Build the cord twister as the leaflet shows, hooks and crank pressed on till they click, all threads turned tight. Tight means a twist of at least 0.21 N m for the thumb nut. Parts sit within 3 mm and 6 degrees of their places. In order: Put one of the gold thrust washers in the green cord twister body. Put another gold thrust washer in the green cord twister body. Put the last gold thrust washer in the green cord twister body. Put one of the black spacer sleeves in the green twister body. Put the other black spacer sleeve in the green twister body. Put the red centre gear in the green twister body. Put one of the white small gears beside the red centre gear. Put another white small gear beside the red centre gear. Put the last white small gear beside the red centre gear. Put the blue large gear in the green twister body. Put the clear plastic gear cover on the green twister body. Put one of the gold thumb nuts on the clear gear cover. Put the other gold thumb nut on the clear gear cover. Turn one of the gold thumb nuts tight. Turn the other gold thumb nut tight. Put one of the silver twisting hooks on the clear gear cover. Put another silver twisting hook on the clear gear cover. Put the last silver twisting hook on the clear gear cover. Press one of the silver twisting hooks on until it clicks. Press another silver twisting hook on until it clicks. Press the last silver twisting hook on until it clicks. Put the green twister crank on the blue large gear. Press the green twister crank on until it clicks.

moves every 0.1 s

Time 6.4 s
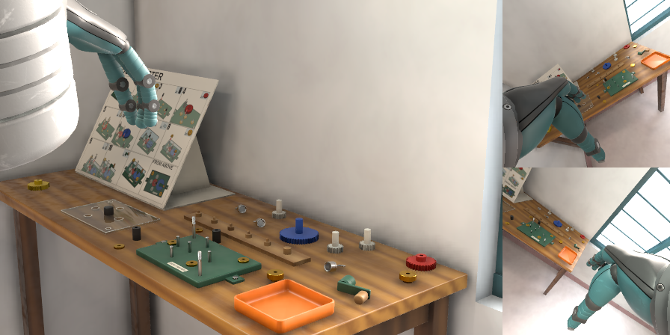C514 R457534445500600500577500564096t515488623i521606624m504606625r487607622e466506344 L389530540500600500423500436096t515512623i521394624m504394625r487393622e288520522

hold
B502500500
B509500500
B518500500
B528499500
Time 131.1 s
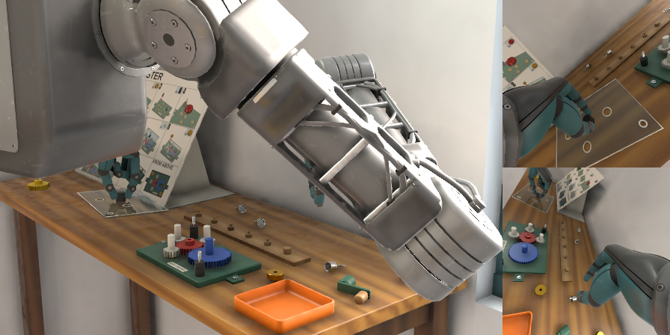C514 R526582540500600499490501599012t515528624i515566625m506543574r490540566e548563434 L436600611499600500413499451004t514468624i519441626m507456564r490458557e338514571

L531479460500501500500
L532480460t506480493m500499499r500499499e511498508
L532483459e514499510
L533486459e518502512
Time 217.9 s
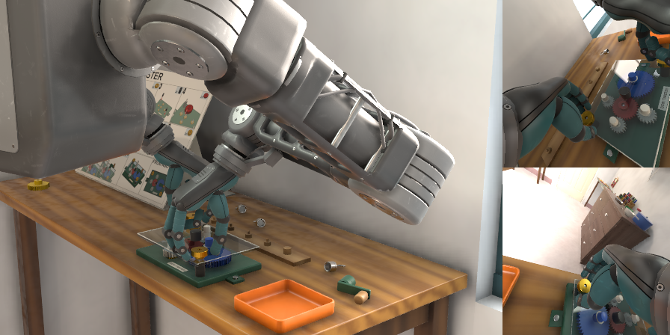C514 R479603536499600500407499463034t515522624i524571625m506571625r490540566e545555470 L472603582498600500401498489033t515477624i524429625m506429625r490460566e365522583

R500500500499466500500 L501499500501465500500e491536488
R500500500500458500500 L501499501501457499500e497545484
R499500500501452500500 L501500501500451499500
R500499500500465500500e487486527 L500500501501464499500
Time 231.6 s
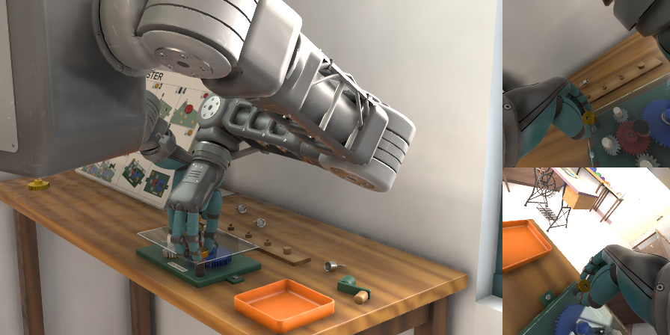C514 R479603535500600500448499414025t515526624i524565626m506566625r490540565e537550486 L472603582500600501429500430025t515473625i523433625m506434625r490460566e365542576

Rt500501500i500494500m500495500 Lt499500500i500504500m500505500
Ri500497499m500499499 Lm500501500
Rt501510498i499495498m500496498r500501499 Lt500493498i500501499m500503498
Rt501518495i498492497m500493497r500500497 Lt501484496i499504499m500506497r500500497
R500500500500501500500t501515496 L500500499500501500500t502478493i499508498m499510496
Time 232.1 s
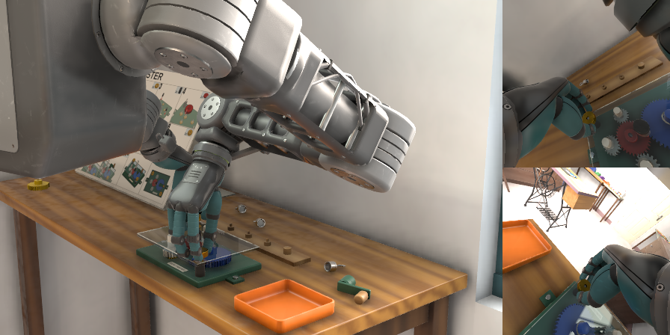C514 R479603535500600500448500414021t515528624i524563626m506564625r490540564e537550486 L472603582499600501428500430022t515472624i524434625m507435625r490460565e365542576

R500500500500517500500t501513497i499493498m500494498r500500497 L501500500500517500500r500500497
R500500500500537500500t501512497r500500497e517507475 L501501499499538501500i499509497r500500497e489476508
R500500500500545500500t501514496i499492497 L500500500499546501500t501487496i499505498m500507497e493463513
R500500501500541501500r500500497 L500500500499541500500r500500497e501458515
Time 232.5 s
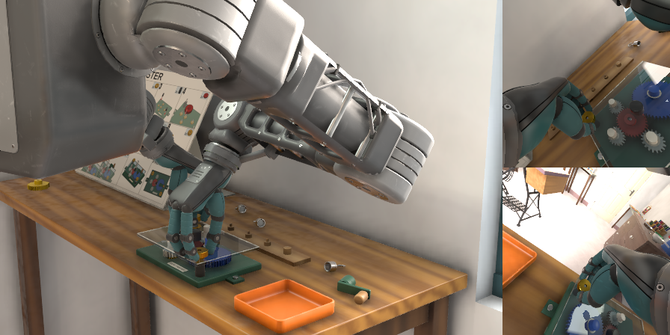C514 R479603535500600500419500441021t515528624i524563625m506564625r490540560e542552478 L473603582498600500406499465020t516471624i524435625m505436625r490459561e362534579

R500501501500536501500t502515495m499493497 L500501500499536499500t501484495i499506498m500508497r500500497e509461514
R501500500500534501500i498491498r500501497 L499501500500534500500t501482495i499507498m500509497e515464513
R501500500500532500500t502516496 L499500501500532500500t501486496i499505499m501507498r500499497
R501500500500531500500t502517495i498490497m500492497 L500500501500531501500
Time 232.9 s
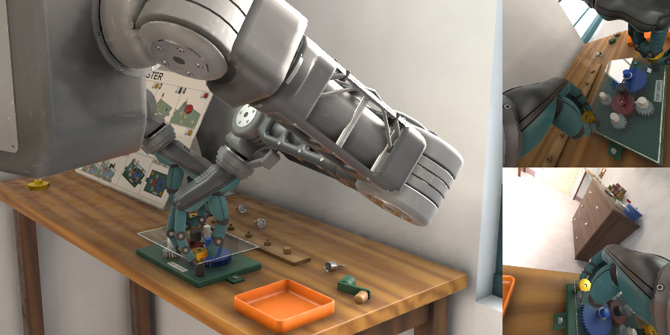C514 R479603535499600499402499481020t515529624i524563626m506564625r490541558e547555466 L473603582499600501400499507020t516471624i523435625m505436625r490459558e367520584

R500500501500531500500t502517495r500501499 L500501500499530500500t500486496i499506498
R501501501500533500500 L500501500500533500500t500483495i499509498m500509497r500499499
R501501500500539500500r500502499 L500501500500540500500t500481494m499510496
R501500500500545500500e498514464 L500501500500547501500r499499499e532512502
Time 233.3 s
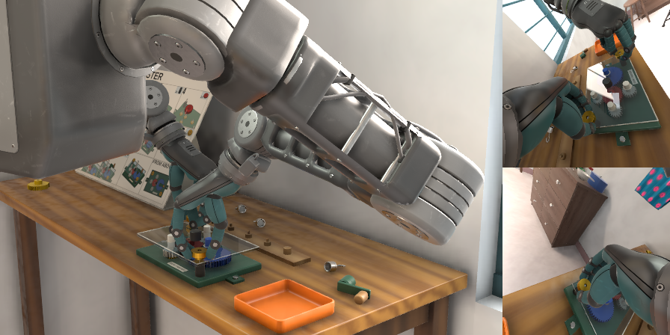C514 R479604535500600499406500534020t516529624i524563626m506564625r490542556e550557455 L473603583499600501417499556020t516470624i524435625m506436625r490458556e373524585

R501501500500551500500e489522463 L500501500499552501500i499509497
R501501500500555500500 L500501500500555501500t499481494r500499500
R501501500500557500500 L500501500500557501500e554504498
R501501500500558500500 L500501500500559501500
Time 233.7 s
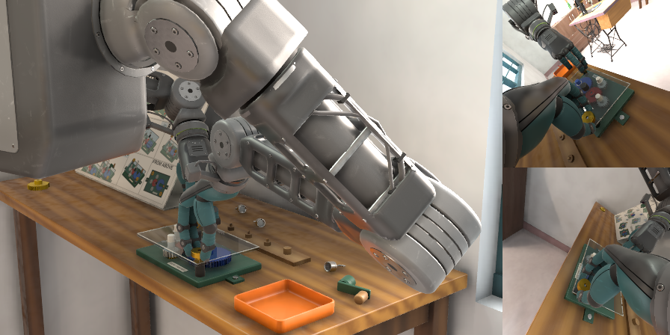C514 R479604535499600499454501589020t516529624i524563625m506564625r490543556e544566442 L473603582500600500478500598020t515470624i524435625m505436625r490457556e391527585

R501501500499559499500 L500501500500560501500e555497492
R501501500499560499500 L500501500500560501500
R501501499500560499500 L500500500501560501500e544491490
R501501499500560499500 L500500499501559501500t501483495i498507498m501509497
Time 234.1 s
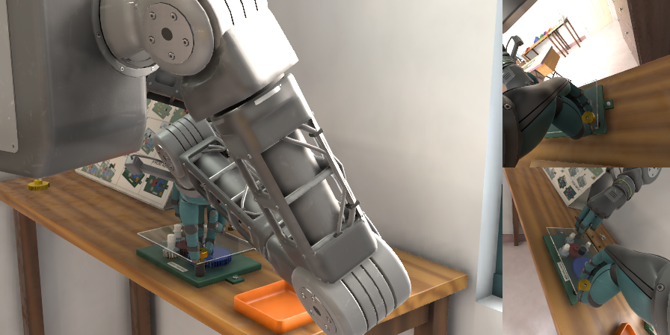C514 R479604535498600499535502594020t516529624i524563625m506564625r490543556e524580441 L473603582500600500558500582020t515471624i524436625m505436625r490457556e411526581

R500500499500544499500 L500500500501543501500t501481494i498508498m501510496
Rt500518494 L500500500501521501500t501483495i499507498m500509497
R501500499499504499500 Lt501480494i499508498
R501501499499500499500 Lt501481494
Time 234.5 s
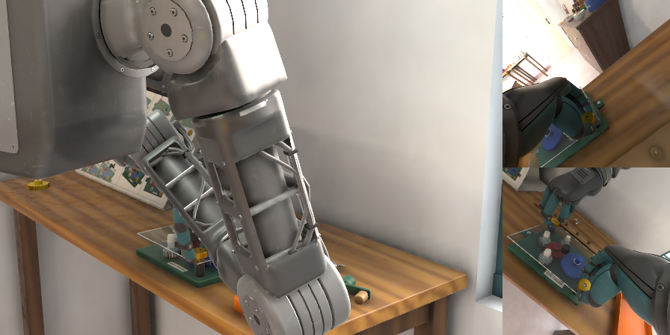C514 R479604535498600500568502573020t516529624i524564625m506564625r490543556e512585445 L473603582499600500584501554020t515471624i524436625m506436625r490457556e416524579

L500501500500500500500t501486496i499505498m500507497
Lt501485496m500508497
Lt501483495i499507498m500509497
Rt500516495i498490497m500493497
Rt500507498i499496499m500497499 Lt500492498i499503499m500504498
Rt500499500i500501500m500501500 Lt500501500i500499500m500499500
Rt500498500i500503500m500503500 Lt500503500i500497500m500497500
Rt500496500i500504500m500504500 Lt500504500i500496500m500496500
